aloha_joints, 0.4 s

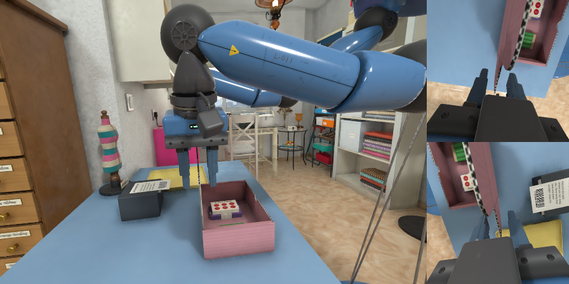R joints 0 50 59 14 -109 -86, 695 -166 192, 0 23 -97, 100 0 0, 36. L joints -6 51 58 13 -107 -81, 695 106 192, 0 -22 -97, -100 0 0, 36. Torso joints 677. Base. Camera 697 441 325, -9 -98 -20, -99 10 -6
[-0.097, 0.889, 1.011, 0.235, -1.868, -1.405, 0.38, 0.001, 0.878, 1.033, 0.241, -1.899, -1.495, 0.38, 0.677, 0.000, 0.000, 0.000]

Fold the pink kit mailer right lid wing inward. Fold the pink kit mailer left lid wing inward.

[-0.097, 0.890, 1.011, 0.235, -1.868, -1.406, 0.00, 0.002, 0.877, 1.036, 0.241, -1.901, -1.495, 0.00, 0.677, 0.000, 0.000, 0.000]
